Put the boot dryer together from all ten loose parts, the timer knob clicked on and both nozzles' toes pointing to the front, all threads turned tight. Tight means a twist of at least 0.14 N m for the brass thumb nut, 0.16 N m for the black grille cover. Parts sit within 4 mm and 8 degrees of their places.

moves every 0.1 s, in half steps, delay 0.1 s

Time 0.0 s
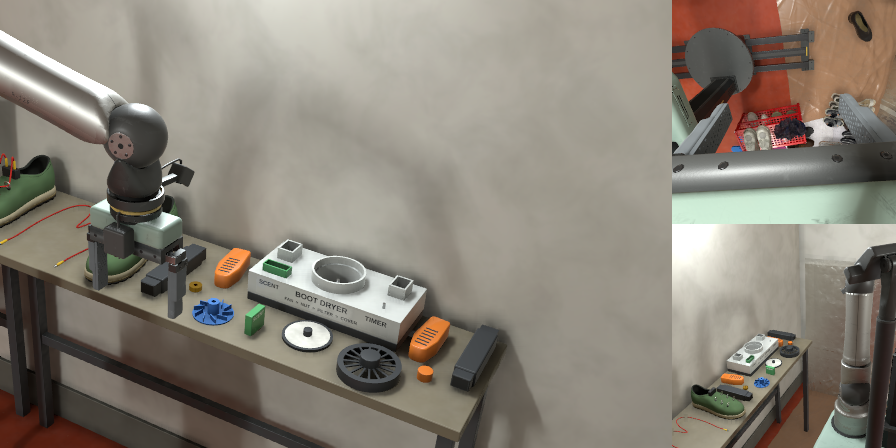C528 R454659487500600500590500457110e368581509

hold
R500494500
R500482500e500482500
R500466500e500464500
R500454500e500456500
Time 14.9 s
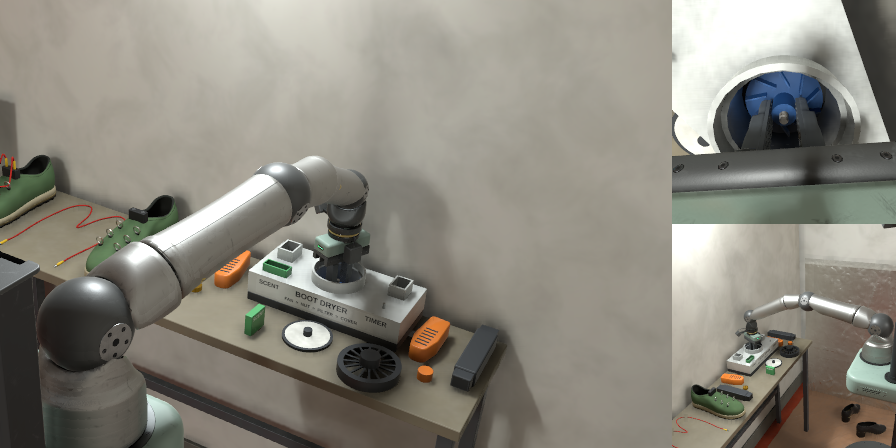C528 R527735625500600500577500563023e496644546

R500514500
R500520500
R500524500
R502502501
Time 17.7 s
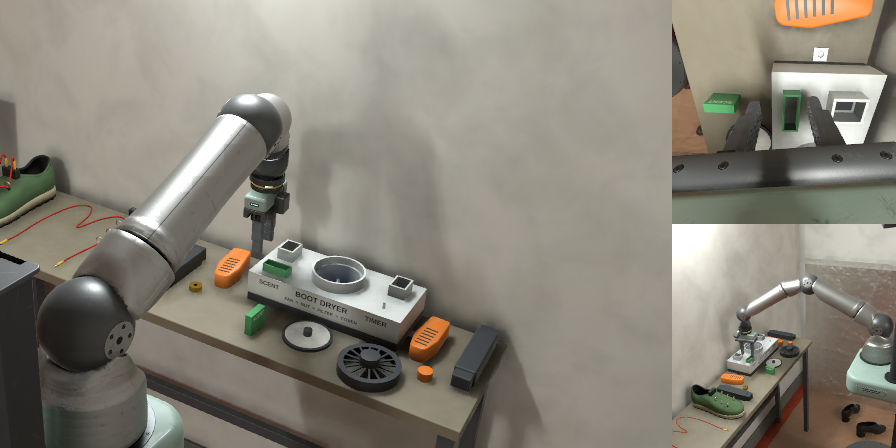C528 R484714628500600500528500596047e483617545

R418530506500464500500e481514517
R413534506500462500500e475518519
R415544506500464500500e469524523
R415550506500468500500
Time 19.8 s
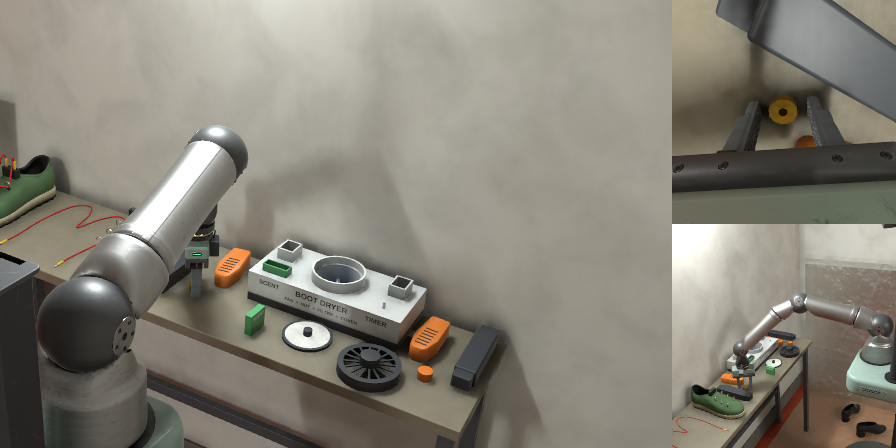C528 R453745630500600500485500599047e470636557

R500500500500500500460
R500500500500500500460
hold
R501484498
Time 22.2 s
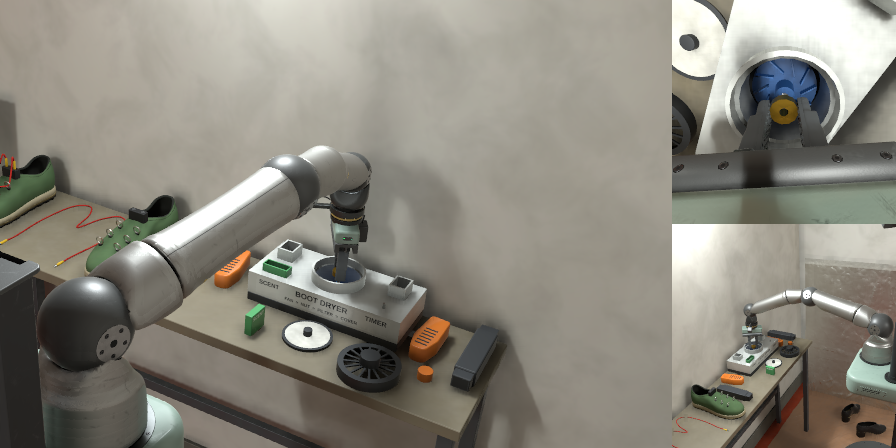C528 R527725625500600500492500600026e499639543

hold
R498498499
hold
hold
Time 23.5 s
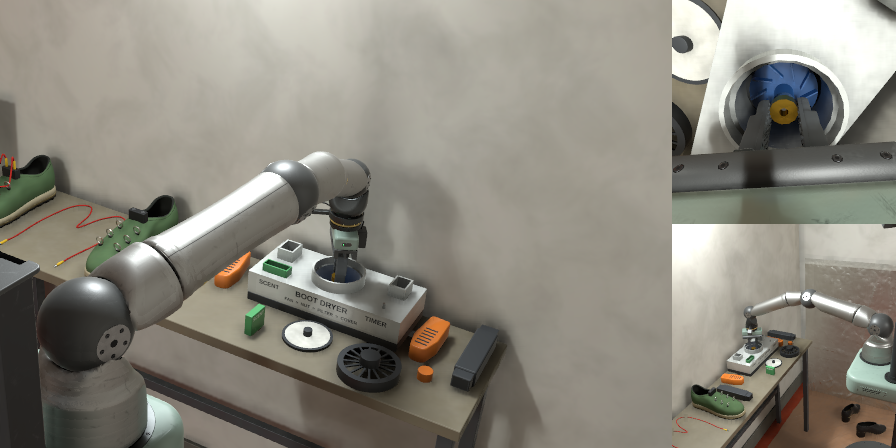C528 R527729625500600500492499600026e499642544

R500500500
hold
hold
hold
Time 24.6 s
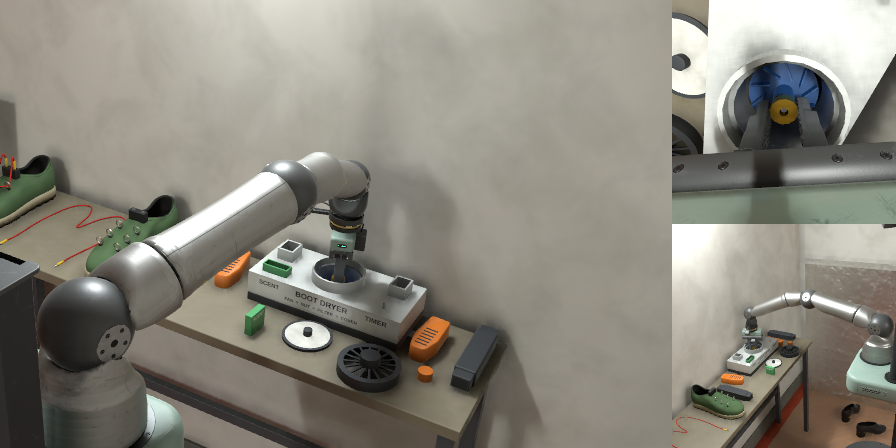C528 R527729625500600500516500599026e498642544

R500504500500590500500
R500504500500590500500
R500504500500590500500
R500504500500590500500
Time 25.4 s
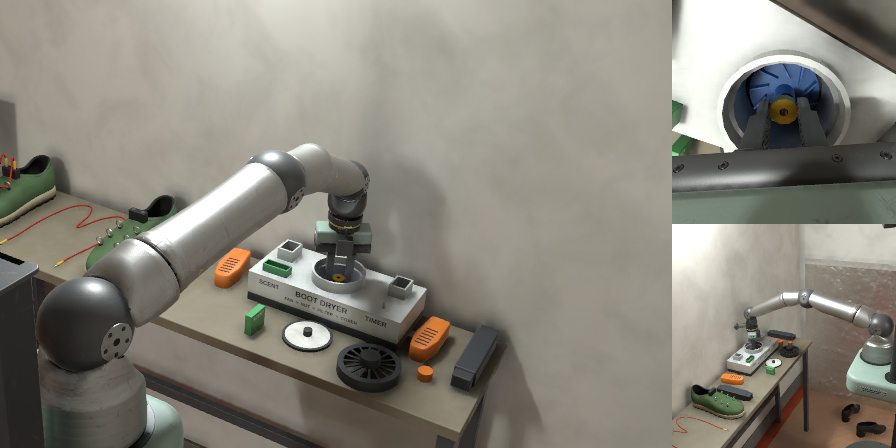C528 R527730625500600500600500502026e493639547

R502502501500590500500
R502504501500592500500
R504502502500592500500
R504502502500590500500
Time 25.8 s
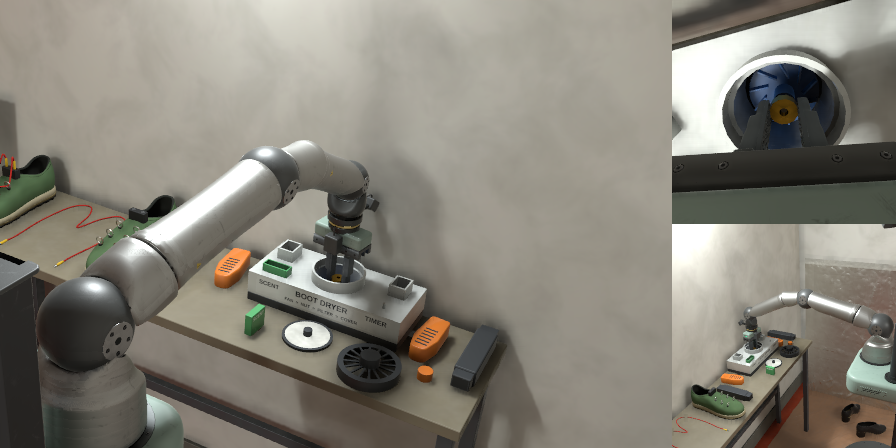C528 R526730625500600500578500437026e490639549

R504504502500590500500
R504502502500590500500
R504502500501590498500
R504502500501590498500
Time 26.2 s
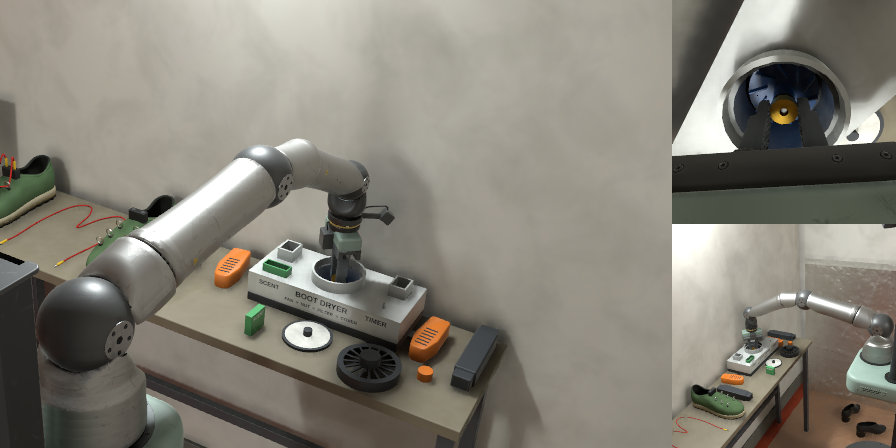C528 R526730625500600500519500402026e488639550

R504502500500592500500
R504504500500592500500
R503504499501590498500
R503502499501588498500
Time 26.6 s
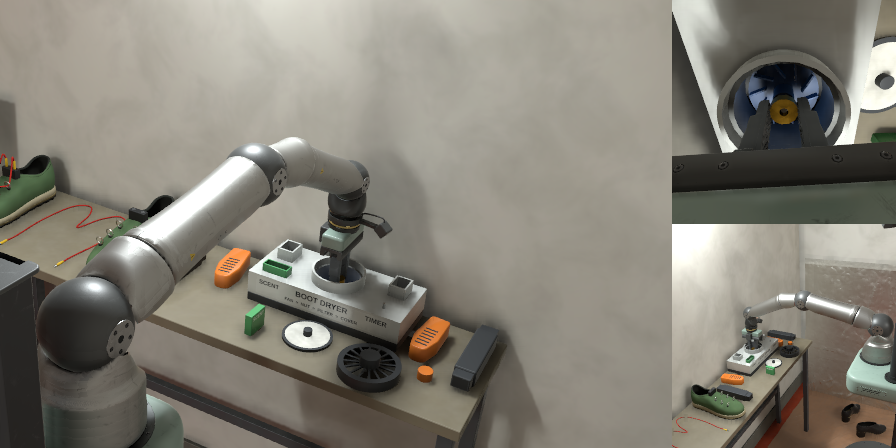C528 R526730625500600500451500413026e485639552

R503502499500562500500
R504502497500526500500
hold
hold
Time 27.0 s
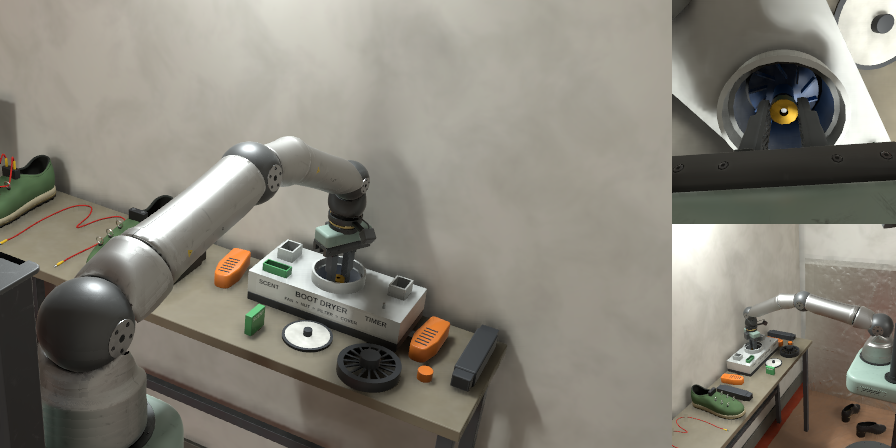C528 R526730626500600500418500443026e484639552

R500500500500500500500
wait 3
R500500500500500500513
hold
R500500500
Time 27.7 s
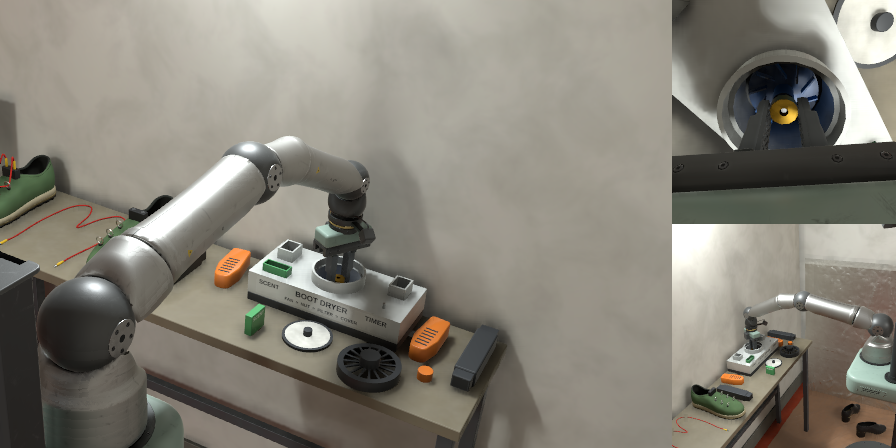C528 R526730625500600500417500444038e484639552

hold
R500500500500490500500
R501500498500452500500
R503500499500414500500
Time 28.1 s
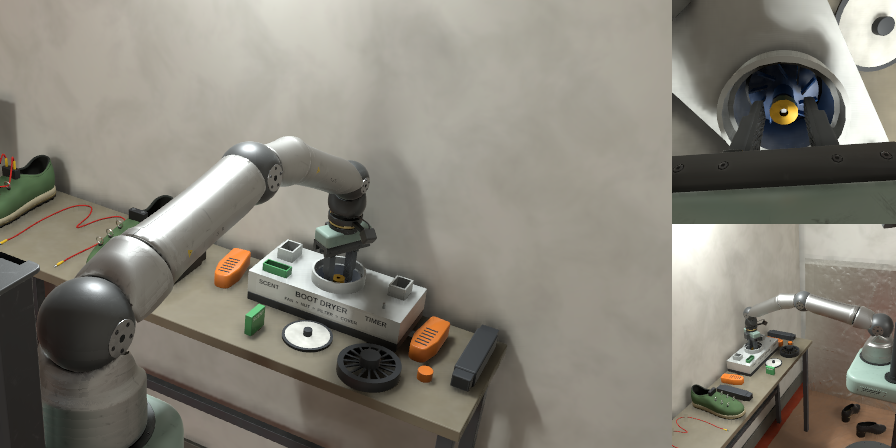C528 R526730625500600500422500437039e484639552

R503500499500396500500
R501500498500392500500
R500498500500390500500
R500496500500392500500
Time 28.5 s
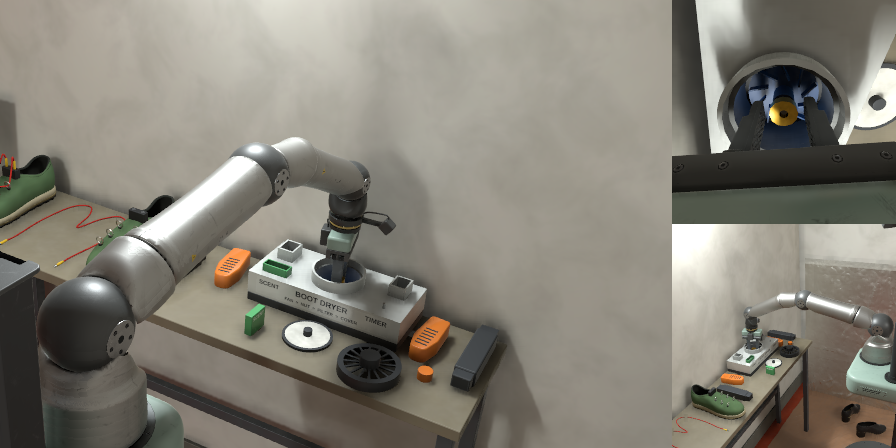C528 R527730625500600500490500400039e487639551

R500498500500392500500
R500498500500392500500
R500500500500392500500
R500500500500390500500
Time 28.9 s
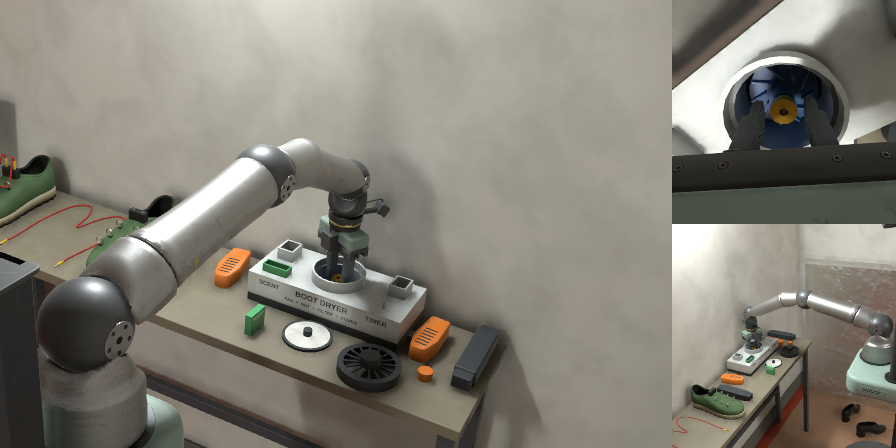C528 R527729625500600500567500426039e489638549

R498500499500390500500
R500502500500392500500
R502500501500392500500
R500500500500392500500
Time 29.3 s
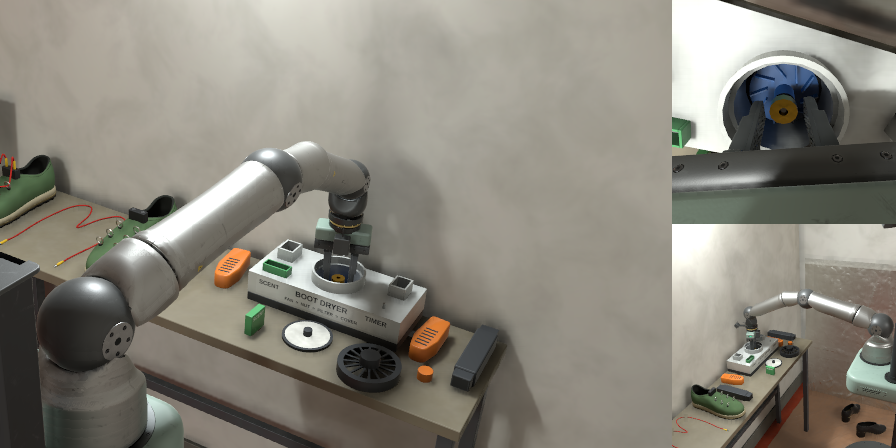C528 R527729625500600500600500501039e492639548

R500500500500392500500
R500502500500392500500
R500502500500390500500
R500500500500392500500
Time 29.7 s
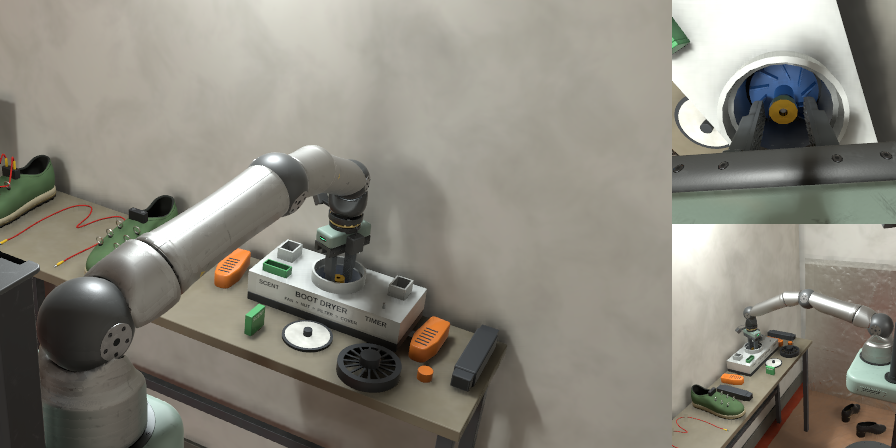C528 R527729625500600500566500575039e494640547

R500500500500392500500
R500500500500398500500
R500500500500438500500
R500500500502480501500
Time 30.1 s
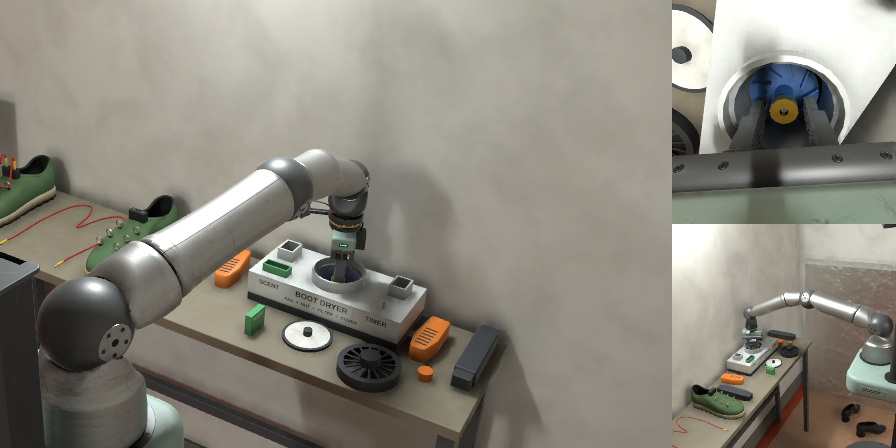C528 R527729625500600500496500600039e497641545

hold
R500498500500500500500
hold
R500500500500500500461
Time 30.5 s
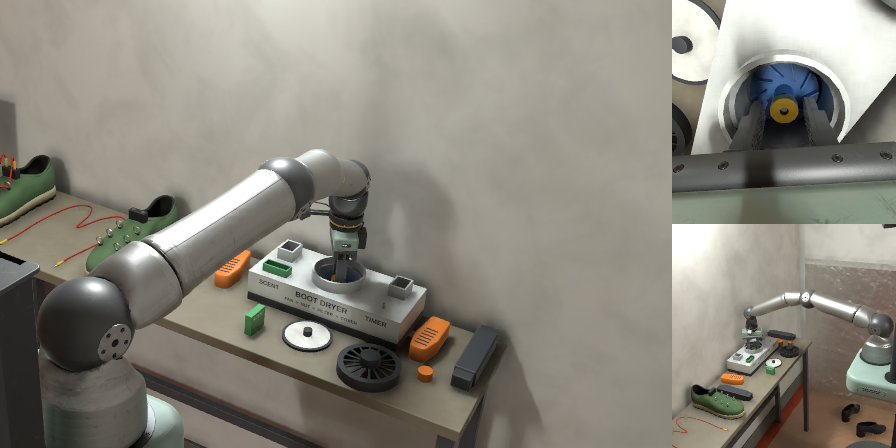C528 R527729625500600500492500600039e497641545

hold
hold
hold
R498500499500508500500
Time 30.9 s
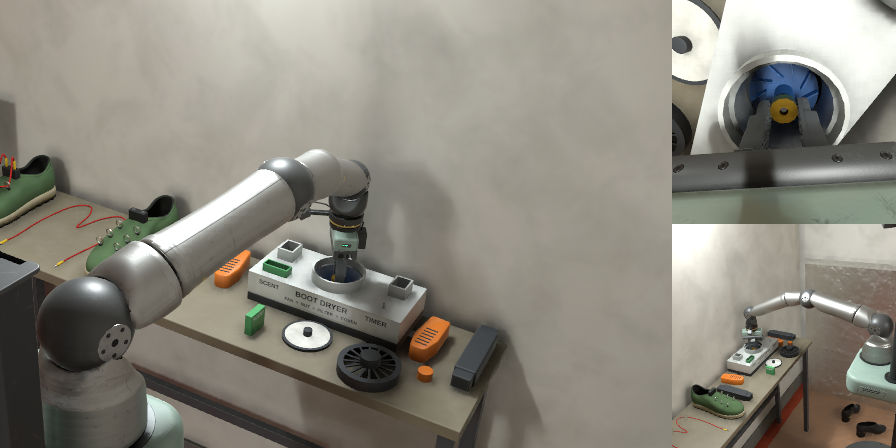C528 R527729625500600500492500600026e497641545

R498500499500546500500e501500503
R498500499500588500500
R500500500500606500500
R500500500500608500500
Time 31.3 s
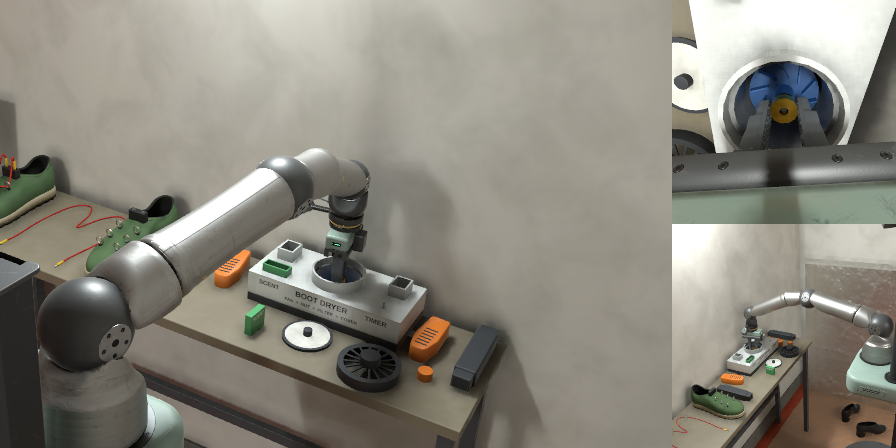C528 R527729625500600500537500593026e497640545

R500500500500608500500
R499500502500608500500
R499500502500610500500
R499500502500610500500
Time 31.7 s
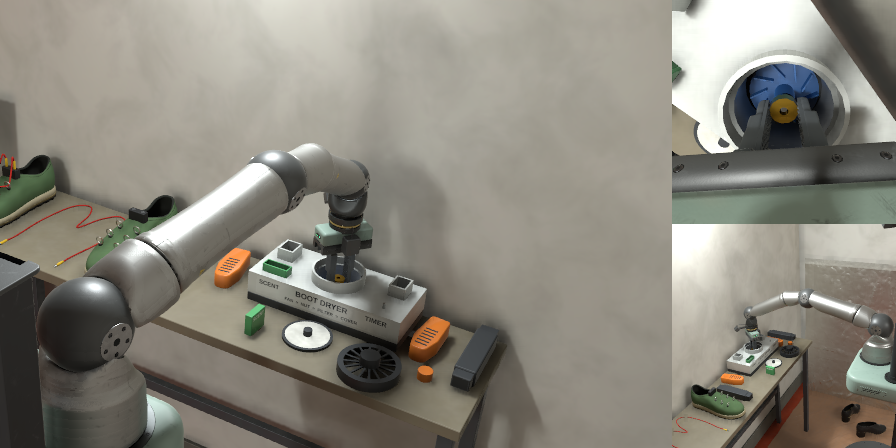C528 R527729625500600500594500535026e494639547

R499500502500608500500
R499500502500608500500
R499500502500608500500
R501500503500608500500
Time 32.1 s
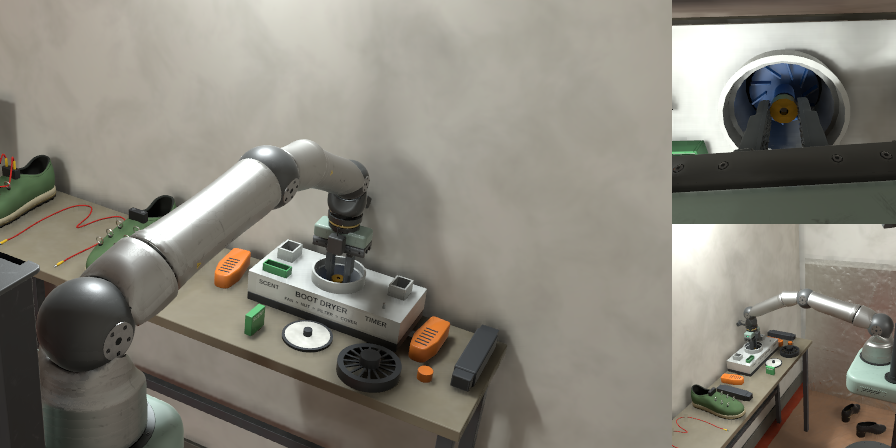C528 R526729625500600500589500454026e491638549

R502500501500610500500
R502500501500610500500
R502500501500608500500
R502500501500608500500
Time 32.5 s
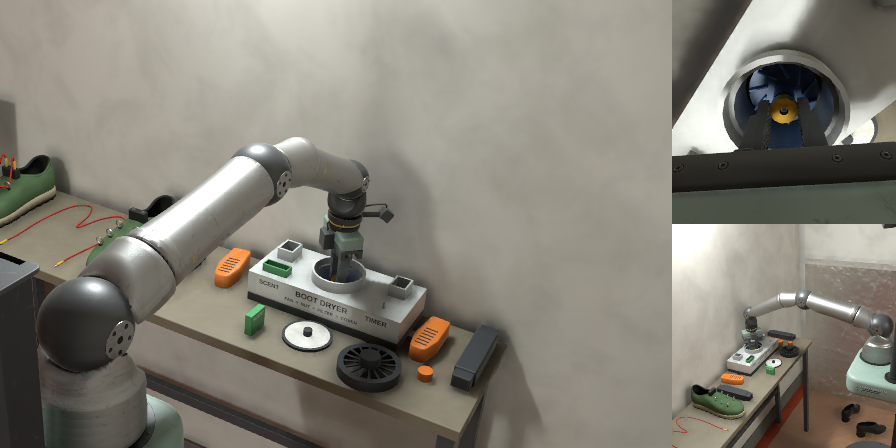C528 R526729625500600500525500403026e487638550

R502500501500608500500e493500501
R502500501500608500500
R500500500500610500500
R500500500501602498500
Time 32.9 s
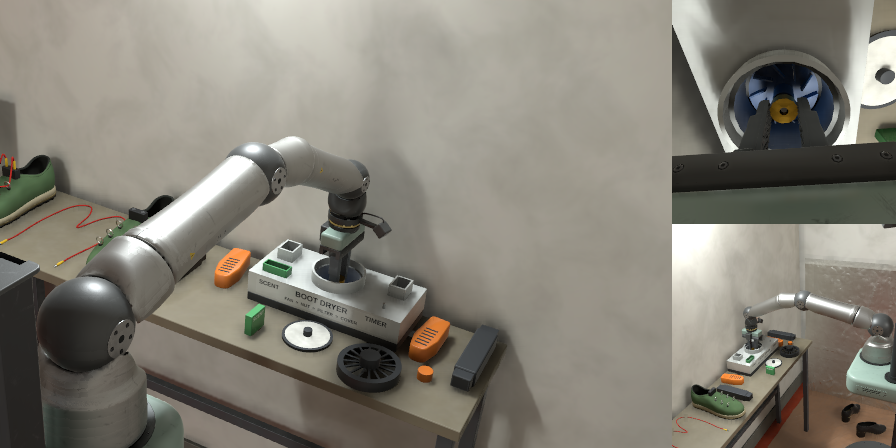C528 R526729625500600500445500416026e485639552

R501500498500562500500
R501500498500520500500
hold
hold
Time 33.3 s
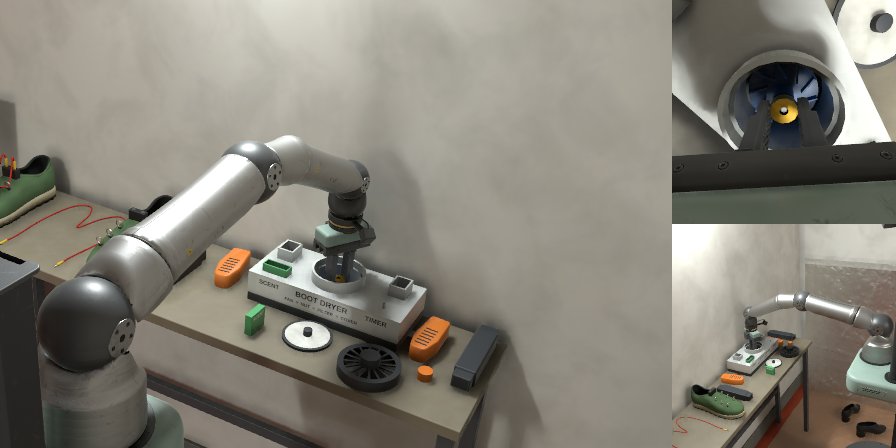C528 R526729625500600500418500443026e484639552

R501500498500500500513
hold
hold
hold
R499500502500474500500
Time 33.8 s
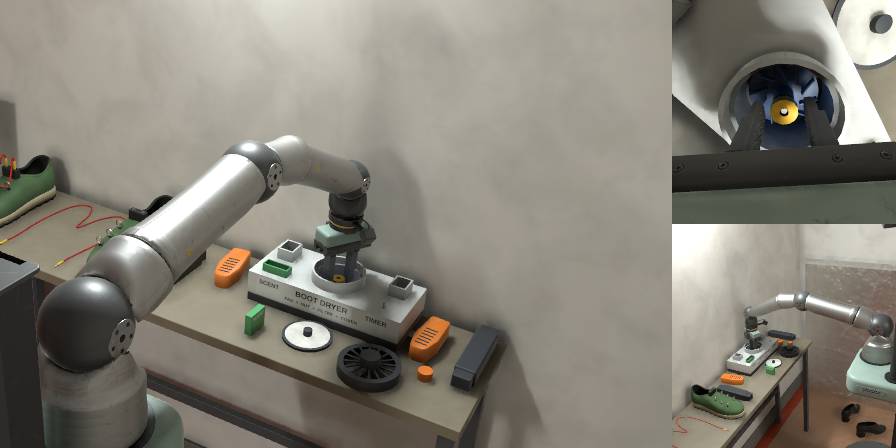C528 R527729625500600500418500443039e484638552

R500500500500430500500
R500502500500402500500
R500500500500392500500
R500500500500392500500
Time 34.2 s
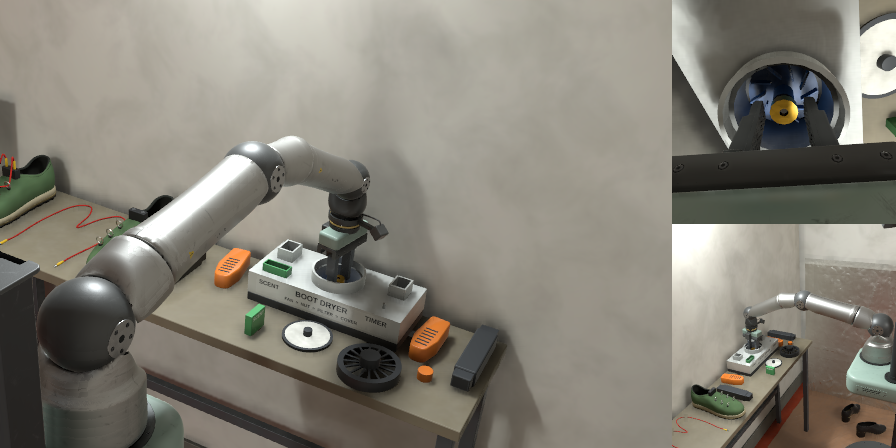C528 R527729625500600500451500413039e485639552

R500500500500392500500
R500500500500392500500
R500500500500392500500
R500500500500390500500
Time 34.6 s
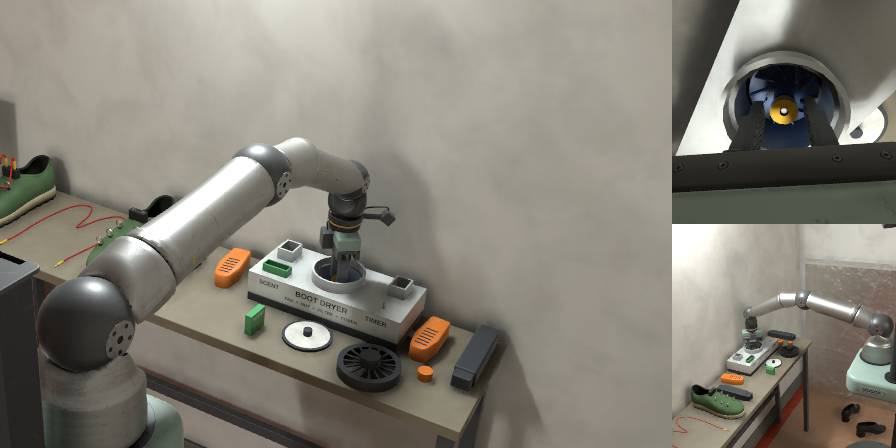C528 R527729625500600500532500405039e488638550

R500500500500392500500
R500500500500392500500
R498500499500392500500
R500500500500392500500
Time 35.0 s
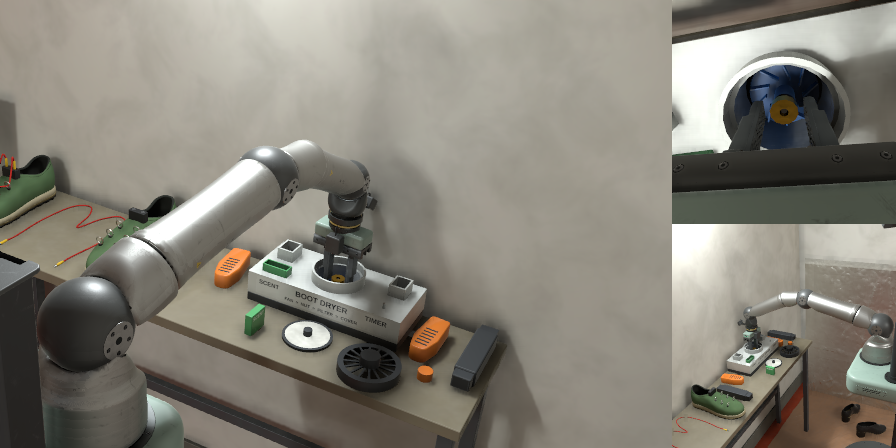C528 R527729625500600500592500460039e491639549

R500500500500392500500
R500502500500390500500
R500502500500390500500
R500500500500392500500
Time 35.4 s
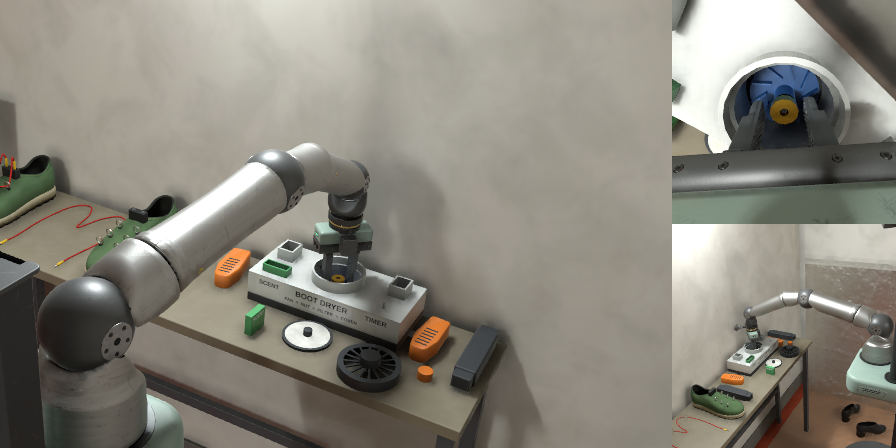C528 R527729625500600500591500542039e493639547

R500500500500392500500
R500500500500392500500
R500500500500392500500e516508490
R500500500501416498500
